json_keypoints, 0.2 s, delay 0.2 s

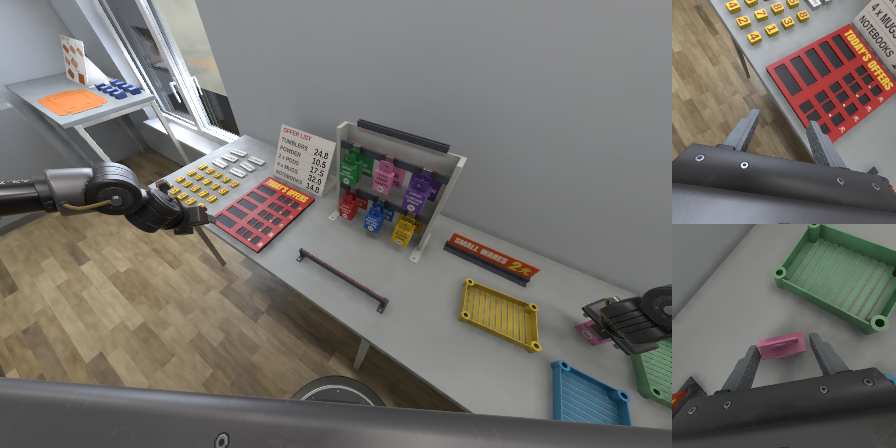R 348 -691 61, 19 -54 -82, -95 -32 0, 69. L 560 452 171, 56 15 -82, 26 -97 0, 66. Base. Camera 128 4 690, 65 4 -76, 6 -100 0
{"right": {"points": [325.9, -626.1, 158.9, 390.5, -677.0, 60.7, 306.1, -705.7, 60.6]}, "left": {"points": [492.8, 434.2, 268.9, 570.9, 410.0, 170.9, 548.8, 493.5, 170.9]}, "base": [0.0, 0.0, 0.000]}

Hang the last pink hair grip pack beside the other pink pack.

{"right": {"points": [325.5, -626.4, 154.2, 381.4, -680.1, 56.0, 314.2, -703.0, 55.9]}, "left": {"points": [492.5, 434.5, 268.8, 570.6, 410.4, 170.9, 548.5, 493.8, 170.8]}, "base": [0.1, 0.0, 0.000]}
